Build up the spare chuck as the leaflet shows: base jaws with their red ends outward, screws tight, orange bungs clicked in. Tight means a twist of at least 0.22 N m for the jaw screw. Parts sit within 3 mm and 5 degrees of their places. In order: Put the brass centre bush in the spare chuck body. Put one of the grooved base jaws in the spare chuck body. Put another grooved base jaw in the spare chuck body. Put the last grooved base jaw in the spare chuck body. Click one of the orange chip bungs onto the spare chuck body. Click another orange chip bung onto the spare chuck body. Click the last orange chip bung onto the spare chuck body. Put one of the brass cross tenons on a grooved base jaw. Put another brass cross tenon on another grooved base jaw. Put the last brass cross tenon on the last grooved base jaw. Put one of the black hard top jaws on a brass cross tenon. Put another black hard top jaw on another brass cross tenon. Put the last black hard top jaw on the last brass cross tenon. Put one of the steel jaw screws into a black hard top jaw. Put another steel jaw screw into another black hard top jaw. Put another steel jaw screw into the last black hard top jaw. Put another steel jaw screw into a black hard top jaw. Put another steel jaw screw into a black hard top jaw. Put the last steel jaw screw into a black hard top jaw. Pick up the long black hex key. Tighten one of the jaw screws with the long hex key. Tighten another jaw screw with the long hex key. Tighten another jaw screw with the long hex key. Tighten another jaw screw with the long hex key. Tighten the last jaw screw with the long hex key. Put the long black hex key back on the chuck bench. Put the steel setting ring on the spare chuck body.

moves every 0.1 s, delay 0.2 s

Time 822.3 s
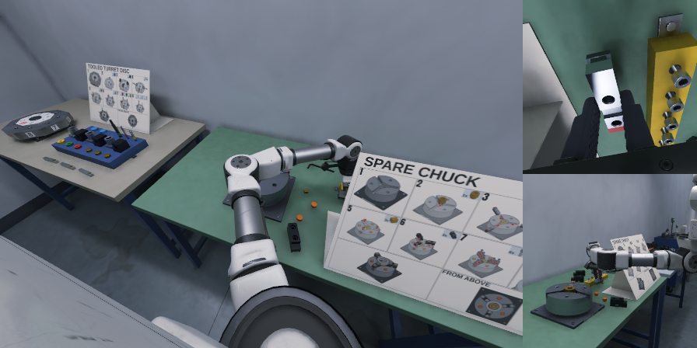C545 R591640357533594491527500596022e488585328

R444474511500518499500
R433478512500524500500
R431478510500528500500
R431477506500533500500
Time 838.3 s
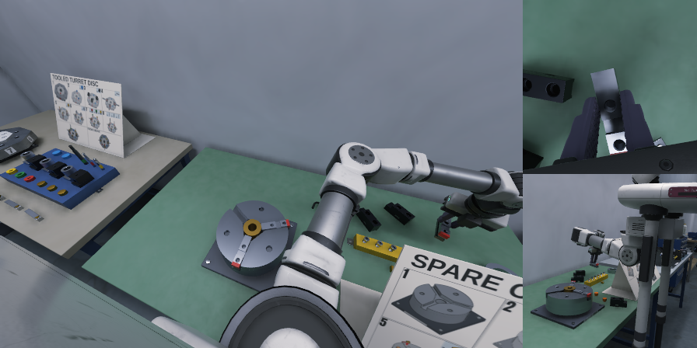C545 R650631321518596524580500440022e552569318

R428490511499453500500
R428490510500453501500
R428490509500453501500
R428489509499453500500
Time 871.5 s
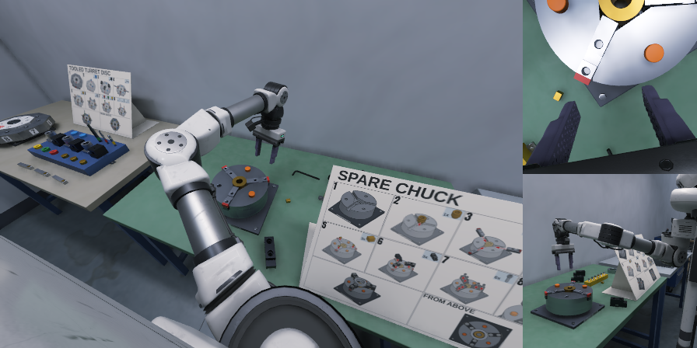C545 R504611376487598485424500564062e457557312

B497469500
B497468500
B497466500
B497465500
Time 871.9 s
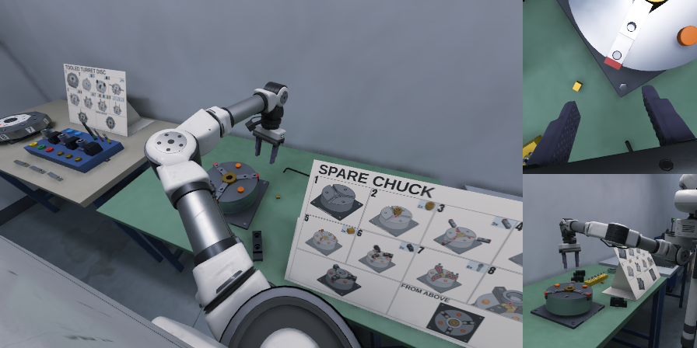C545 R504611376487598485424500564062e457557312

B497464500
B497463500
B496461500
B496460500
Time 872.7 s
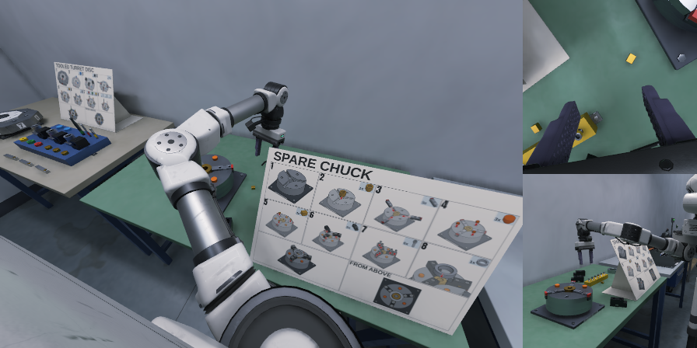C545 R504611376487598485424500564062e457557312

B496455500
B496454500
B495453500
B495453500
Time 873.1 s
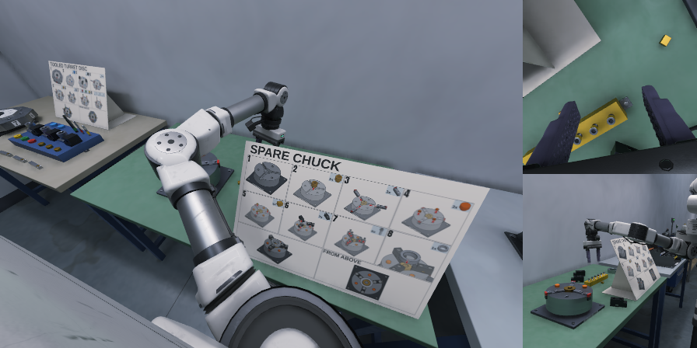C545 R504611376487598485424500564062e457557313

B495453500
B496452500
B496452500
B496451500
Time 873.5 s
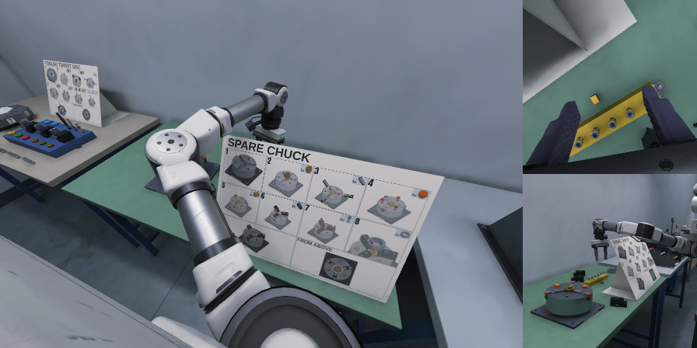C545 R504611376487598485424500564062e457557313

B495451500
B495451500
B495451500
B495450500
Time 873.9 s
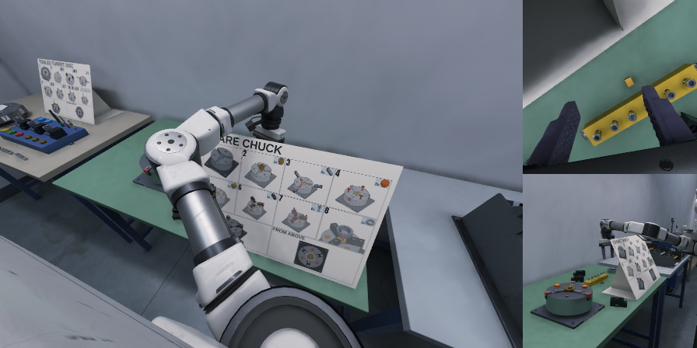C545 R504611376487598485424500564062e456557313

B495450500
B496451500
B496452500
B496452500
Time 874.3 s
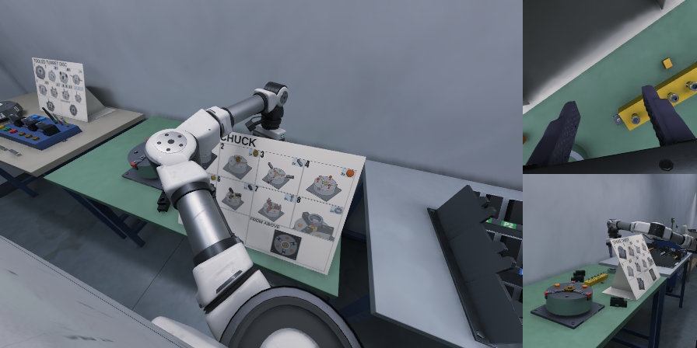C545 R504611376487598485424500564062e456557313

B495452500
B495452500
B495452500
B496453500
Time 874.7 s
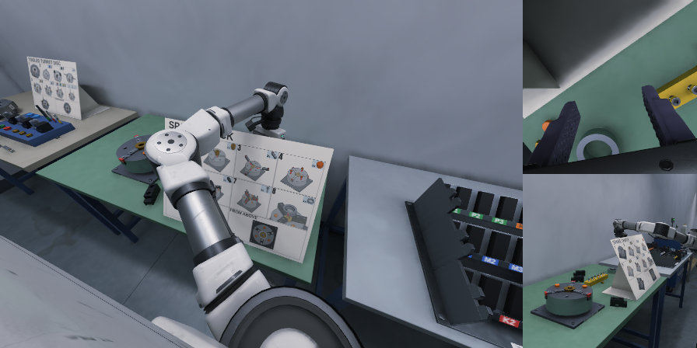C545 R504611376487598485424500564062e456557313

B496454500
B496455500
B496456500
B496456500
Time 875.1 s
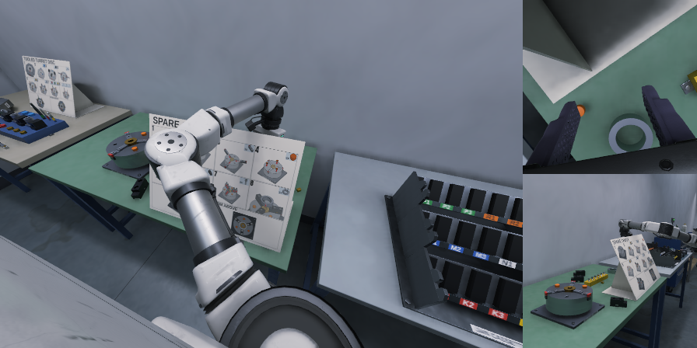C545 R504611376487598485424500564062e456557312

B496457500
B496458500
B496460500
B496461500
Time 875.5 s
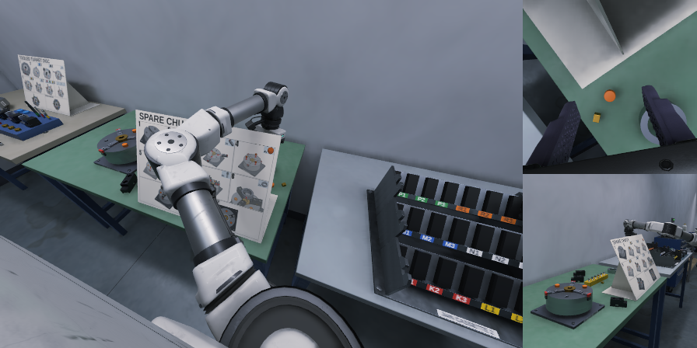C545 R504611376487598485424500564062e457557312

B496462500
B497463500
B497464500
B497466500
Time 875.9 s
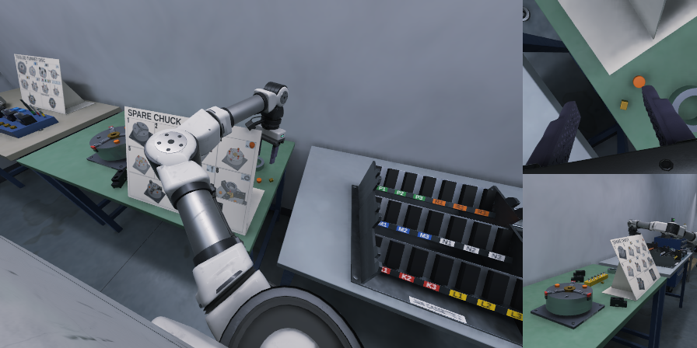C545 R504611376487598485424500564062e457557312

B497467500
B497469500
B497470500
B497472500
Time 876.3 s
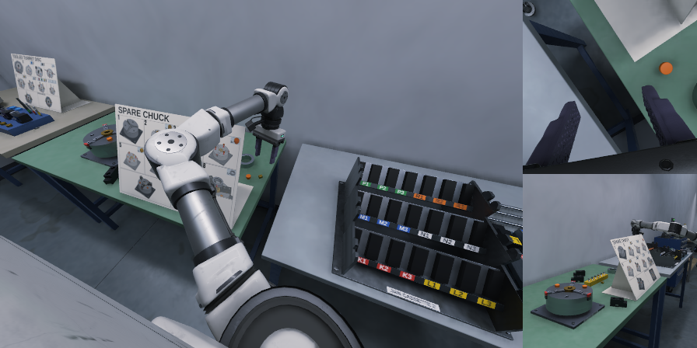C545 R504611376487598485424500564062e457557312

B497474500
B498475500
B498477500
B498478500
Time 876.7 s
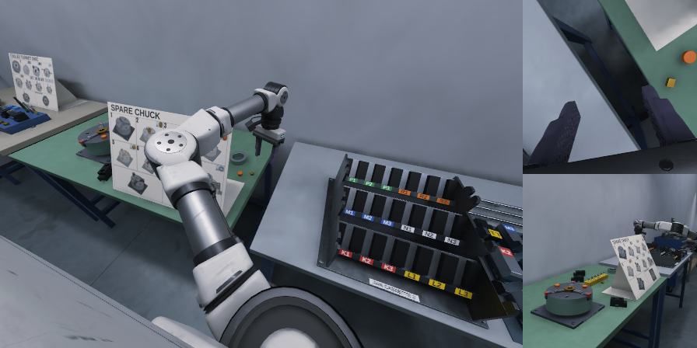C545 R504611376487598485424500564062e457557312

B498481500
B498482500
B498484500
B499486500
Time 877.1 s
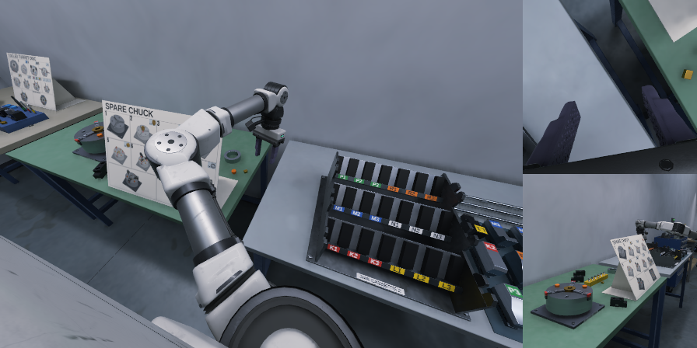C545 R504611376487598485424500564062e458557312

B499488500
B499490500
B499492500
B500494500
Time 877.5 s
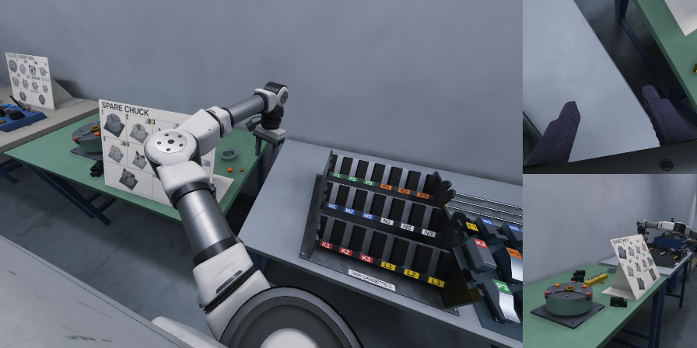C545 R504611376487598485424500564062e458557312

B500495500
hold
hold
hold
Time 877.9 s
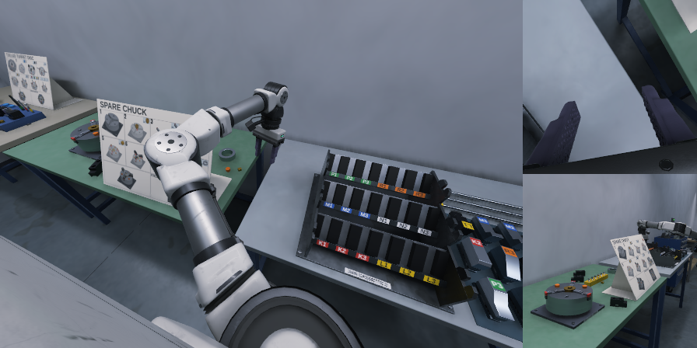C545 R504611376487598485424500564062e458557311

hold
hold
hold
R492503506499503501500
R482506513499507501500
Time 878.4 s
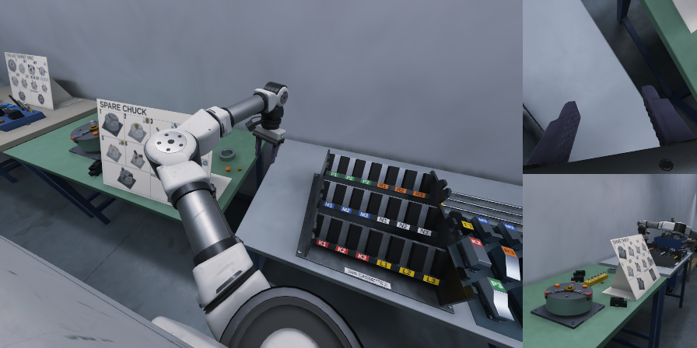C545 R504611376487598485424500564062e459557311

R470513522498512502500
R460518529497515503500
R454524533497516504500
R452527535498516504500
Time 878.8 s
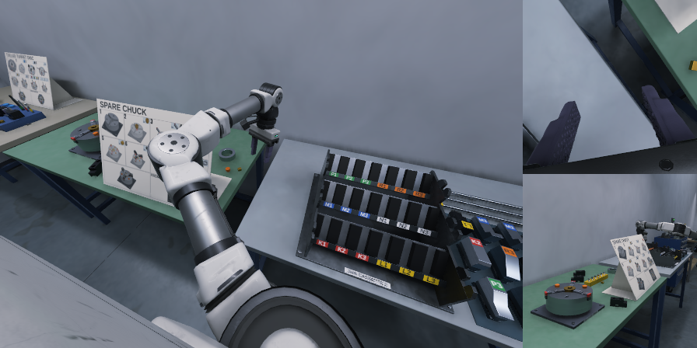C545 R497613381484597485430500571062e459559313

R452529535498517504500
R452530534498517504500
R453530534498517505500
R457528532499517505500
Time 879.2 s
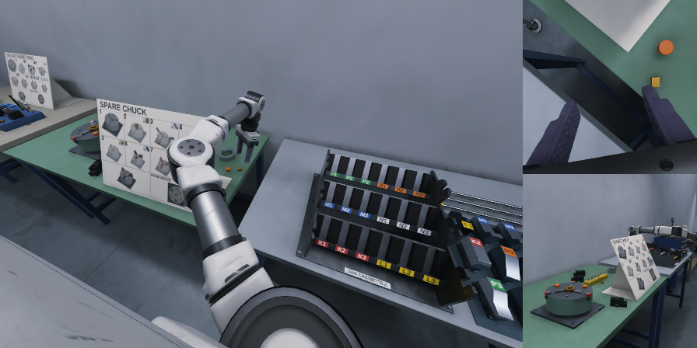C545 R478624395476596485448500585062e464566317

R467523525500515504500
R477515518500511503500
R488507510500506502500
R496503504
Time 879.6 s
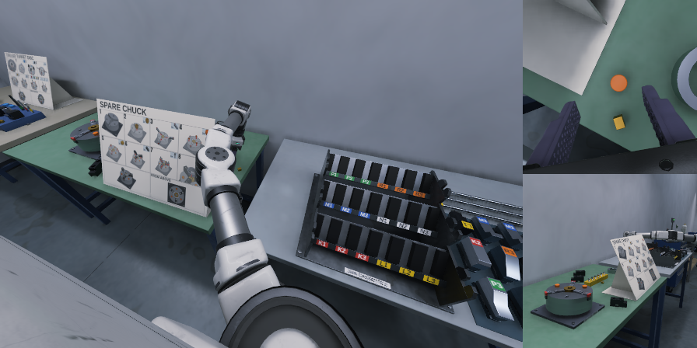C545 R461635407467594488469501595062e474575323

hold
hold
R500507498501500500480
R499516496
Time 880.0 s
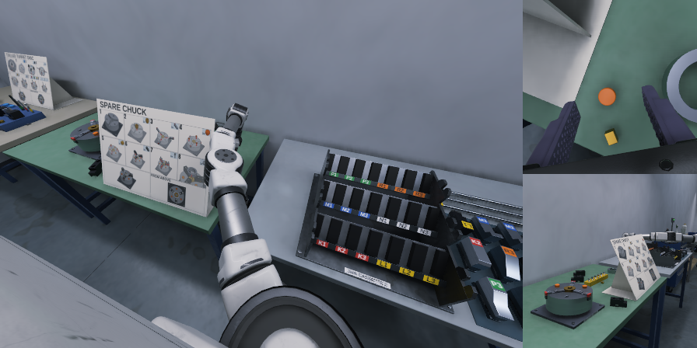C545 R458637409465593490474501597062e477577325

R497524494
R498528494
R499526496
R500521499
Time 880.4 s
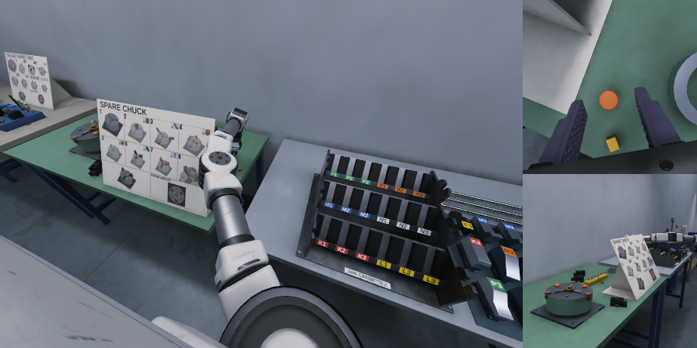C545 R457643408465593491474500597042e473579323

R500514500
R500509500
R500504500
hold
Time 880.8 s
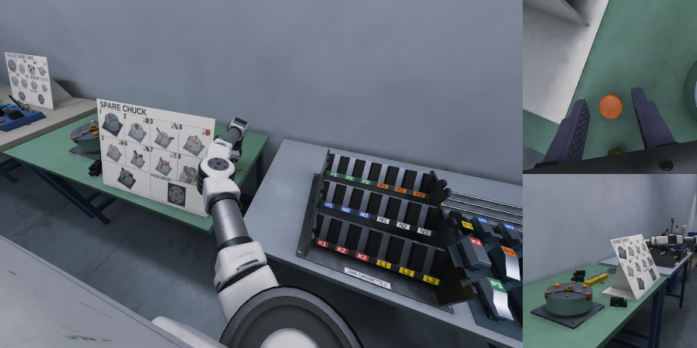C545 R457652407465593491474500596042e472583323

hold
hold
R500500500500500500460
R500500500500500500460
R500500500500500500460
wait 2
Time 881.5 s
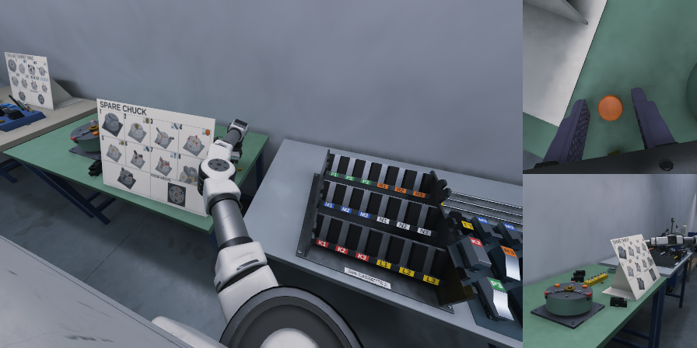C545 R457653407465593491474500597042e472583323

R500500500500500500469
hold
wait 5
R500496500
R500490500
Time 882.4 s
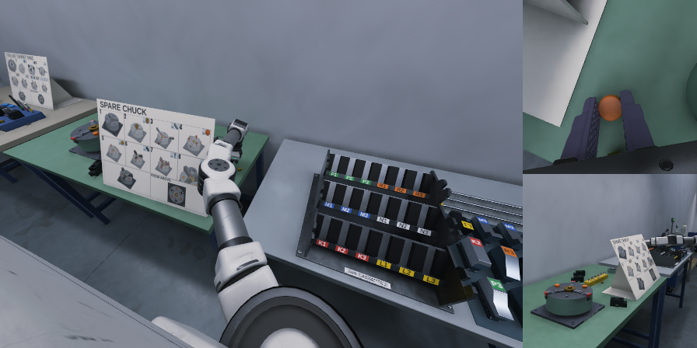C545 R457653407465593491474500597022e472584323

R500478500
R500466501500501500500
R501458504500507500500
R503454508500516500500
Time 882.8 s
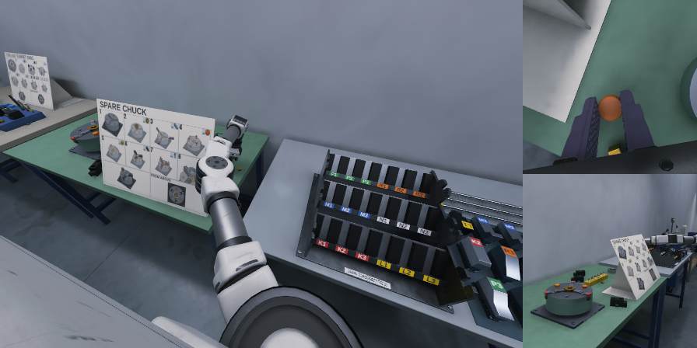C545 R457647407465593491474499597022e471581322

R503449514500527500500
R502444519500537501500
R499443520500542501500
R497447518500542500500
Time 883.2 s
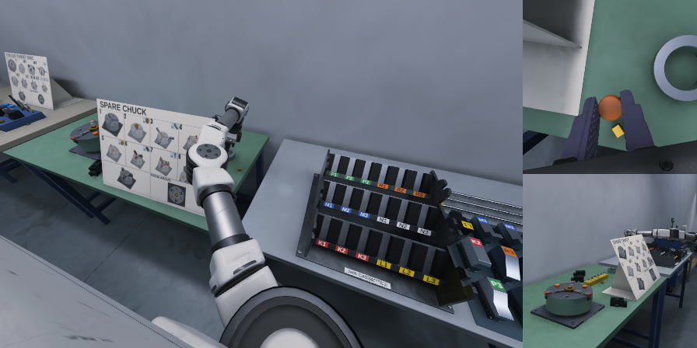C545 R458627411464593501502500600022e469571321

R496464513500536500500
R497482508500527500500
R499495504500515500500
R499499502500506500500
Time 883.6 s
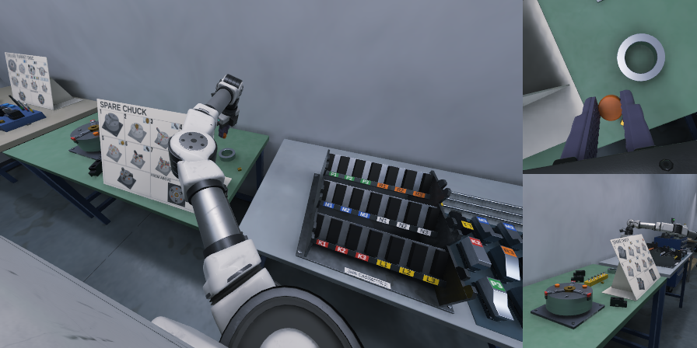C545 R457608418469593520554500584022e465560317

hold
hold
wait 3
R500500499
hold
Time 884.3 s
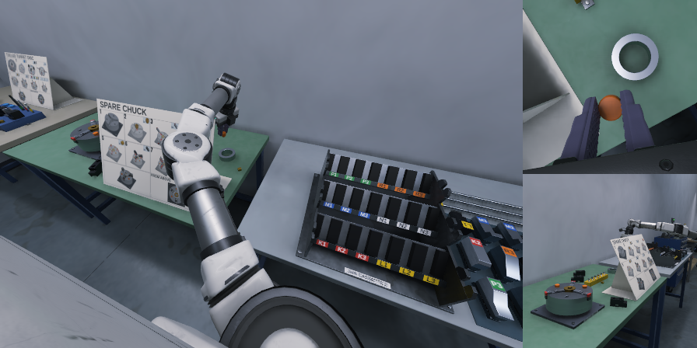C545 R457608418471593523561500579022e463560315

hold
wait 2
B500502500
B500505500
B500507500
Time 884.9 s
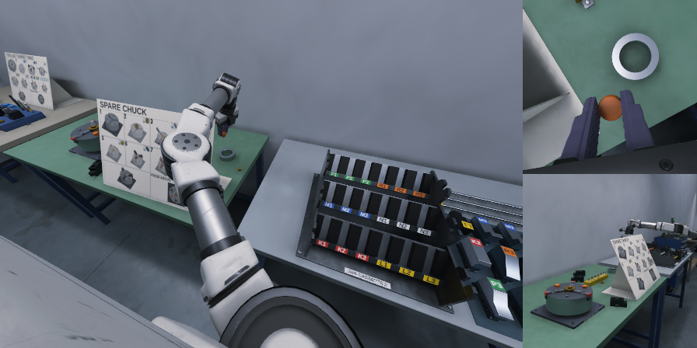C545 R457608418471593522561500579022e463560315

B500509500
B500511500
B499514500
B499516500
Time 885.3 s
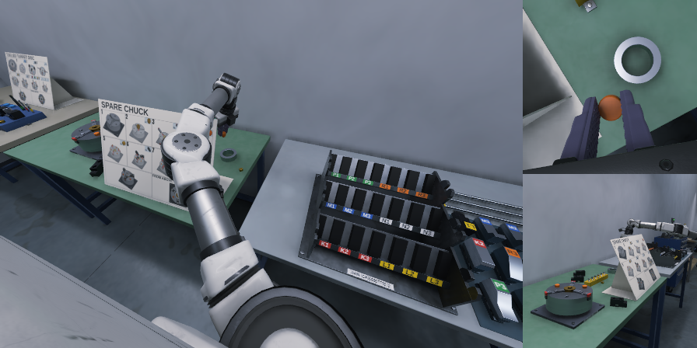C545 R457608418471593522561500579022e463560315

B499518500
B500520500
B500522500
B500525500
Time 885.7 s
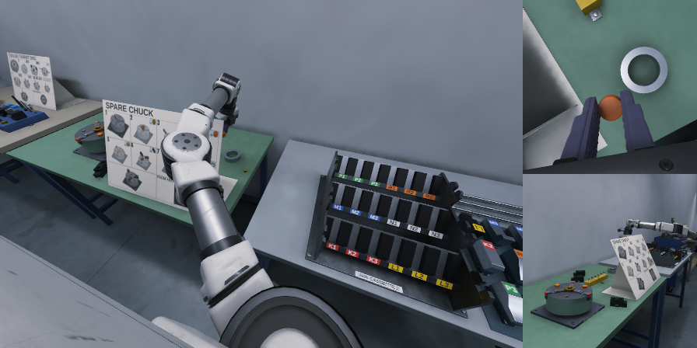C545 R457608418471593522561500579022e463560315

B499527500
B499529500
B499530500
B499532500
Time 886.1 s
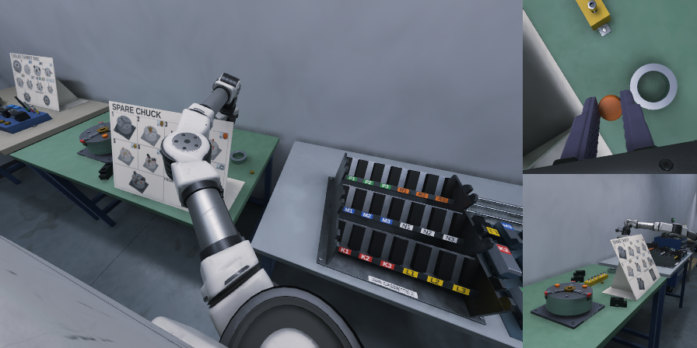C545 R457608418471593522561500579022e463560315

B499533500
B499535500
B499537500
B499539500
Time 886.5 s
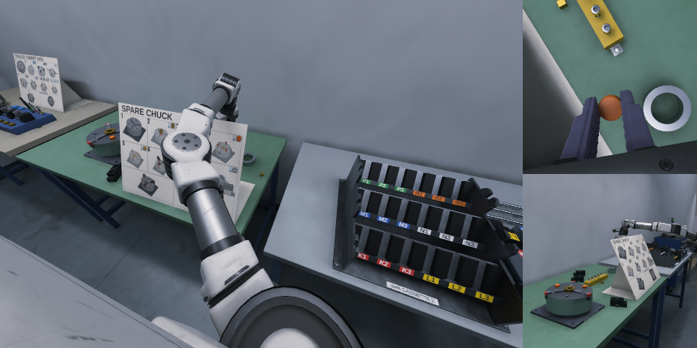C545 R457608418471593522561500579022e463560315

B499540501
B499541501
B499543500
B499544500
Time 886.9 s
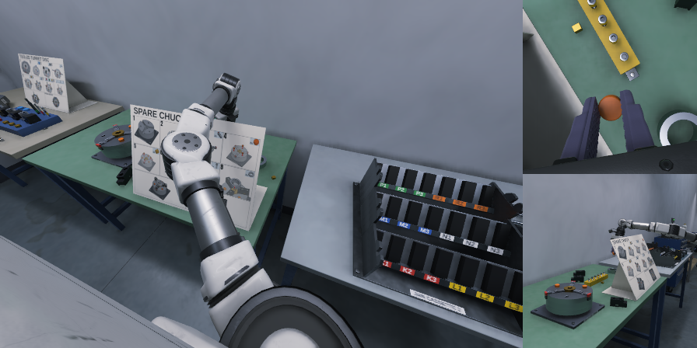C545 R457608418471593522561500579022e463560315

B499545500
B499545500
B499546500
B499547500
